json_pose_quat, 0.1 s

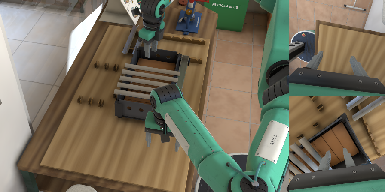R 568 -56 154, 0 0 -100, -31 -95 0, 36. L 402 374 142, -1 0 -100, 100 8 -1, 80. Base. Camera 252 1129 1121, 19 -68 -71, -96 -29 2
{"right": {"position": [0.568, -0.056, 0.154], "rotation": [0.001, 0.987, -0.158, 0.000], "gripper": 0.036}, "left": {"position": [0.402, 0.374, 0.142], "rotation": [0.002, -0.678, -0.735, 0.002], "gripper": 0.080}, "base": [0.000, 0.000, 0.000]}

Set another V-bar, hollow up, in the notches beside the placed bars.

{"right": {"position": [0.576, -0.085, 0.152], "rotation": [0.002, 0.971, -0.238, -0.001], "gripper": 0.037}, "left": {"rotation": [0.003, -0.678, -0.735, 0.002]}}
